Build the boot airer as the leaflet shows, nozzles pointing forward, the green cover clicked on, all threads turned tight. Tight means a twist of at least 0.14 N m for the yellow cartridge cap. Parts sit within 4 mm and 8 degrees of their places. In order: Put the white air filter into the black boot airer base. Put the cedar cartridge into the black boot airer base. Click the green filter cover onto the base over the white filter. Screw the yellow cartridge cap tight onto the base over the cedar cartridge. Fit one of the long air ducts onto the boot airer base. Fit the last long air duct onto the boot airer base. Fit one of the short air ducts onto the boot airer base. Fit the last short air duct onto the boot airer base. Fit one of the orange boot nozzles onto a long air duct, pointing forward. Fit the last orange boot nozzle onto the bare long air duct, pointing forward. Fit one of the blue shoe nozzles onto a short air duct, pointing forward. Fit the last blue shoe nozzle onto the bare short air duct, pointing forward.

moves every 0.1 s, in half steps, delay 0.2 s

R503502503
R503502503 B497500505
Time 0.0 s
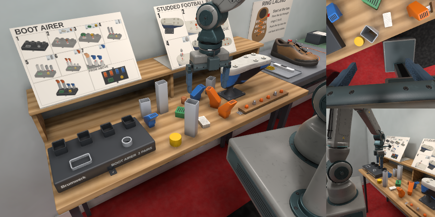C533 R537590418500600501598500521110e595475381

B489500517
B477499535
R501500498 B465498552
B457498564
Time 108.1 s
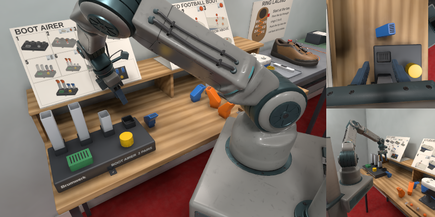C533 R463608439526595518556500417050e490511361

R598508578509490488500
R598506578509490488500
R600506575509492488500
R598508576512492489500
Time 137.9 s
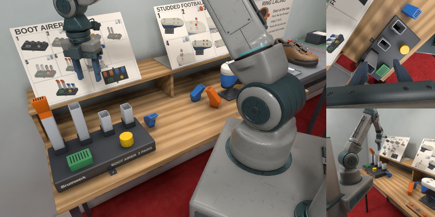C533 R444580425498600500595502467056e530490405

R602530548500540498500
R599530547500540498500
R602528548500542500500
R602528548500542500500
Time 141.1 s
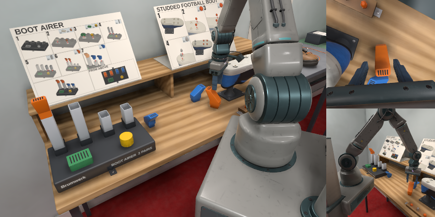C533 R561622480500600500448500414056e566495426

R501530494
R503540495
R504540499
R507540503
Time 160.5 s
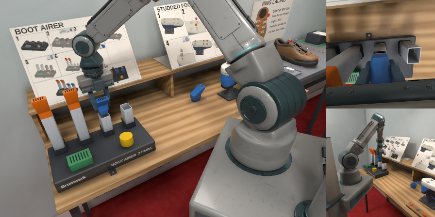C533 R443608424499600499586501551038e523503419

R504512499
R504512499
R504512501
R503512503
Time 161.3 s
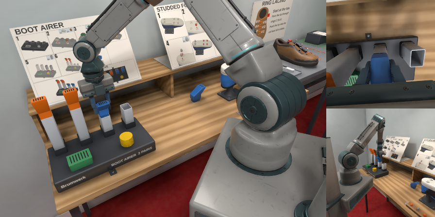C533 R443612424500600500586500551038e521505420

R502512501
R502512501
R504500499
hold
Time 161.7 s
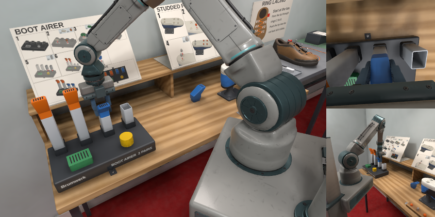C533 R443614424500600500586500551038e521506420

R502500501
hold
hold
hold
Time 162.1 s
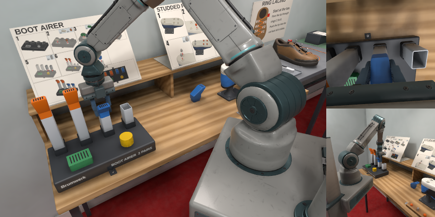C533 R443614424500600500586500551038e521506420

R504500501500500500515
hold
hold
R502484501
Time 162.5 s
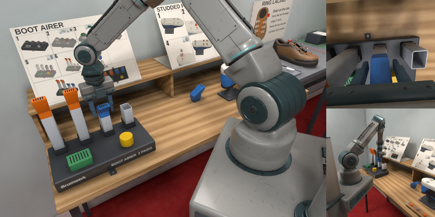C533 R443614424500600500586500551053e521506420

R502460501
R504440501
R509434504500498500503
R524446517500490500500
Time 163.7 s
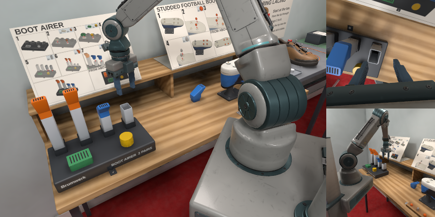C533 R467601442500600500561500579056e543497423

R592516571500460500500
R594518571498460500500
R594518569500458500500
R592516569500458500500e544518521
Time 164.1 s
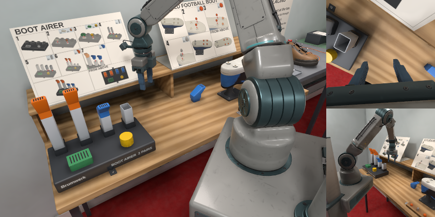C533 R485604456500600500536500593056e557498428

R592516569500458500500e546522522
R592516571500458500500e544524521
R592516571500458500500e541524517
R592518569500458500500e541526517
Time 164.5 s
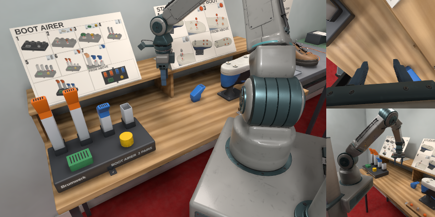C533 R506607471500600500503500600056e574503434

R592520569500458500500e541528517
R592526569500458500500e537532518
R592534569500460500500e535536519
R582548563500464500500
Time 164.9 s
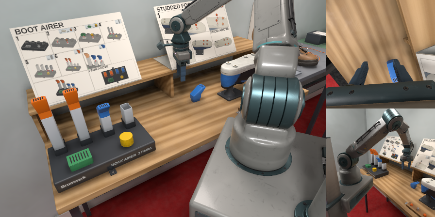C533 R524611485500600500474500596056e588511438

R568562552500470500500
R541568534500480500500
R516562515
R498542500501498498500
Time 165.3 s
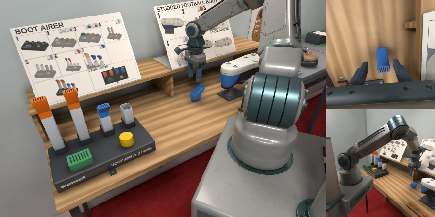C533 R538620495499600499455500589056e594519441

hold
R488502493
hold
hold
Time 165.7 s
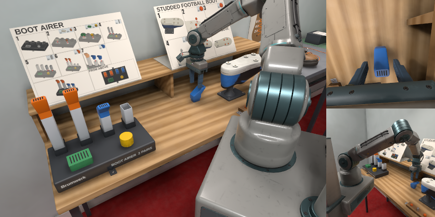C533 R538627496500600500453500588056e592523444

hold
hold
R509504504
R509504504
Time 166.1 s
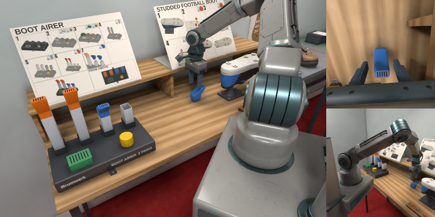C533 R538627496500600500453500588056e593523444

hold
hold
hold
hold
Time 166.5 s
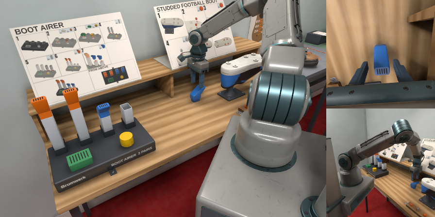C533 R540628497500600500453500588056e593523444

R502506501
R500518502
R498530500500498502500e502516508
R496536499e502520510
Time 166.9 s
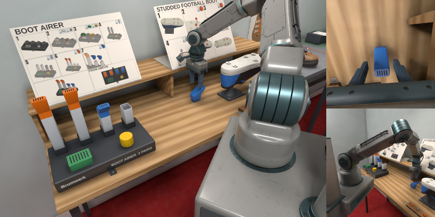C533 R539628496500600500453500588056e592523445

R498536499
R500536500
R502538501
R500538500
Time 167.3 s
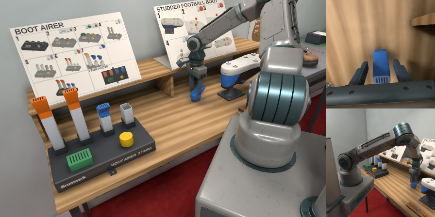C533 R539635496500600500452500588056e592527447

R500538500
R500536502
R500532502
R502522500
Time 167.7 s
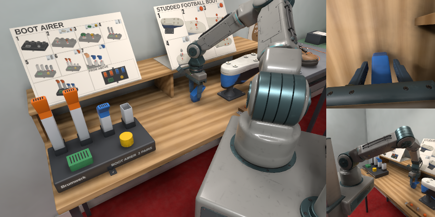C533 R538643496499600500452500588056e591532449

hold
hold
hold
hold
hold
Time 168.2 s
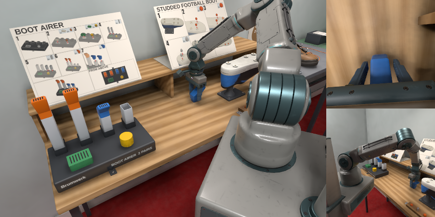C533 R539645496500600500452500588056e590533450

R496502499
R493502497
R493502497
hold
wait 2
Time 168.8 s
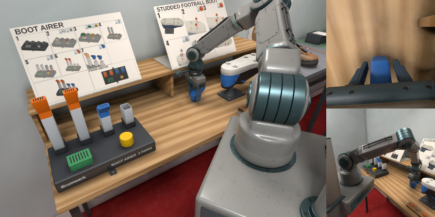C533 R537645496500600500452500588056e590533450

R500502500500500500472
hold
hold
hold
hold
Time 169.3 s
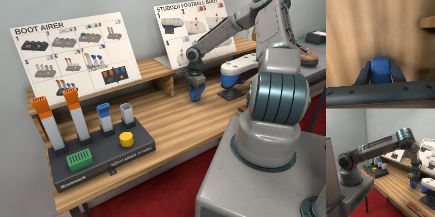C533 R537645495500600500452500588037e590533450

hold
R502478500e508486492
R500450500e512470483
R502416500500502500500e512448473
R500400498500504500500e509440467
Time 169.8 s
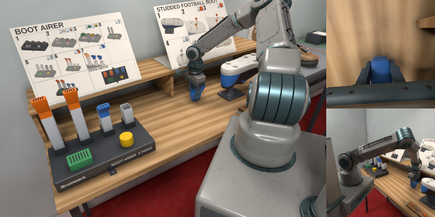C533 R537642496500600500452500588037e590532450

R498398499500516500500e504436464
R492410494498528500500e496442466
R477428483498536500500e483446471
R462442468500538500500e473448471
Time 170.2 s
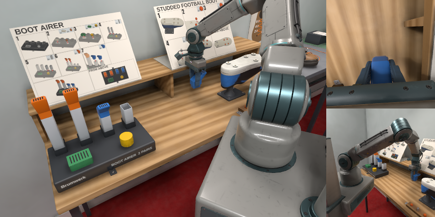C533 R537620495499600500462499592037e592518442

R444454455500540498500e461450474
R434464447500540498500e455454475
R427474443500540500500
R424480440500540500500
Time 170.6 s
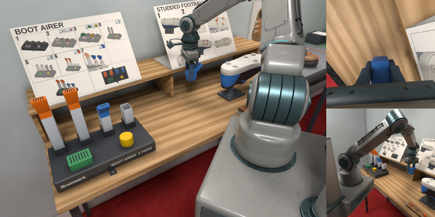C533 R528611488500600500485500599037e587511438

R419484435500542500500
R417486433500542500500
R416488431500540500500e442474479
R417486433500540500500
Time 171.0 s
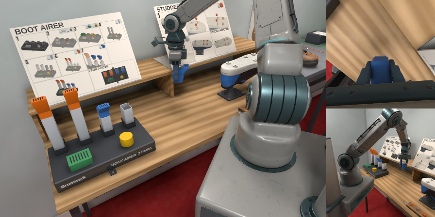C533 R512606476500600500514499599037e575503434

R417488433499540502500
R419488435499540502500
R423486436499540502500
R426486439500540502500e433488475
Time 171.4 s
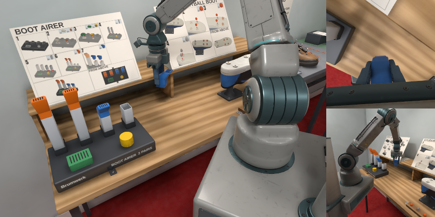C533 R491603460501600500545500589037e560497428

R433486442500540502500e427494476
R435488443499542502500e421500477
R426490437498540500500e414504475
R423496436500538500500e415508477
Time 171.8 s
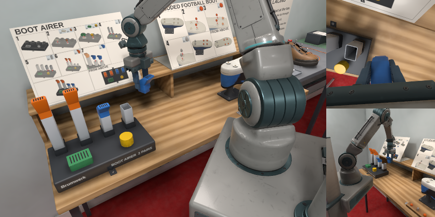C533 R477601449500600500566499576037e552495424

R439506450500532500500
R467516471500526502500
R489532490500518502500
R497542497500510502500
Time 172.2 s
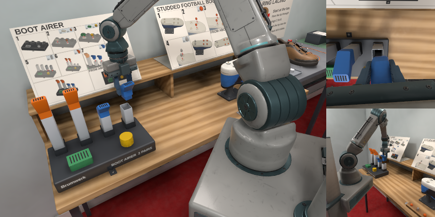C533 R462601437501600500584499555037e539496420

R500532500
hold
hold
R504502501
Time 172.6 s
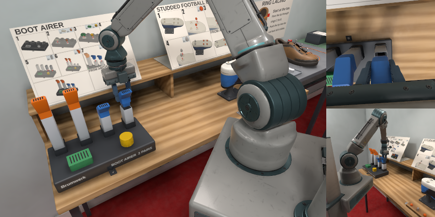C533 R461607436500600500586500551037e536497421

hold
R504504501498502500500
R505506503
R503510503
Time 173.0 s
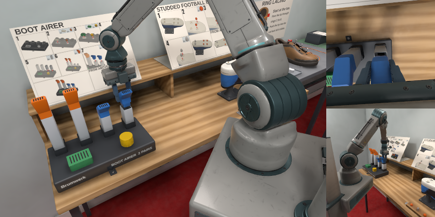C533 R462607436500600500586500551037e536498421

R503512503498500500500
R503512503
R503512503
R502512501
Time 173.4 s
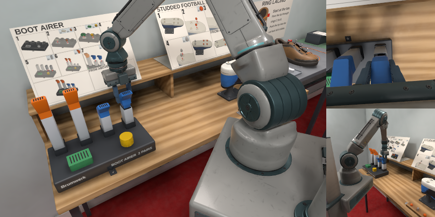C533 R462609436500600499586501550037e536498422

R504512501
R504512501
R504512501
R502512501
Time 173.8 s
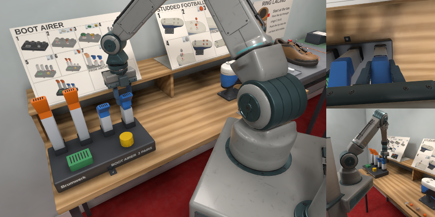C533 R462612437500600499586501550037e535500423

R504512501
R504512501
R504512501
R502512501
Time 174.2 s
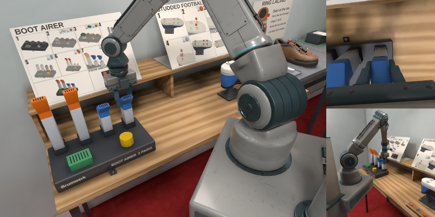C533 R462614437500600499586501550037e534501424

R502512501
R502500501
hold
hold
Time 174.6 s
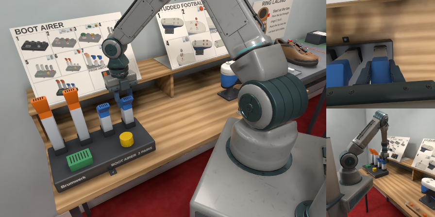C533 R462615437500600499586501550037e534501424

hold
hold
hold
R504500501500500500516
hold
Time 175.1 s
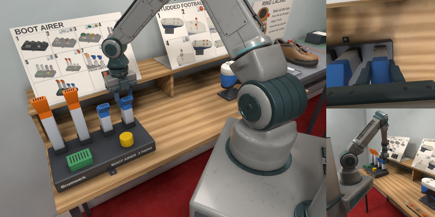C533 R462615437500600499586501550037e534501424

hold
R502502501
R502498501
R502480501
R504458501
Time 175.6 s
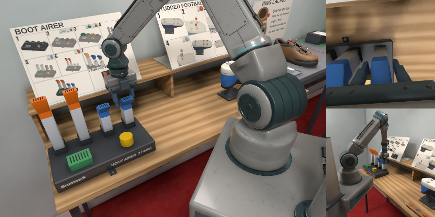C533 R462614436500600499586501550053e534501424

R506434499
R507416496
R516408480
R528410463e518460453
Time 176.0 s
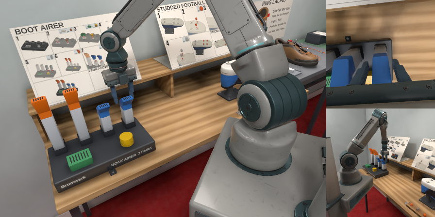C533 R462605436500600499586501550053e538495419

R539418446
R545426438
R548432431
R547438429
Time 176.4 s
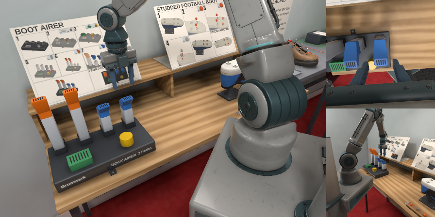C533 R467587428500600500586501550053e547484406

R542450441
R531466458
R520482479
R511494493
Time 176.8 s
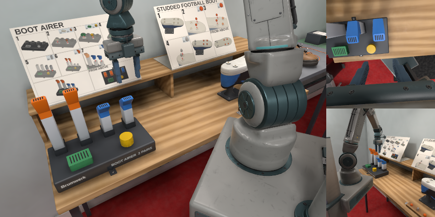C533 R475575415500600500586500550053e554476389

hold
hold
hold
hold
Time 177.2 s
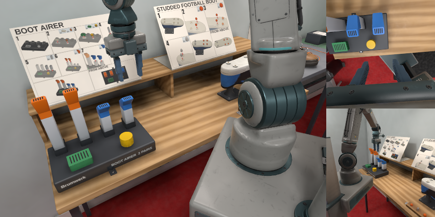C533 R476574413500600499587501550053e555476387

hold
hold
hold
hold
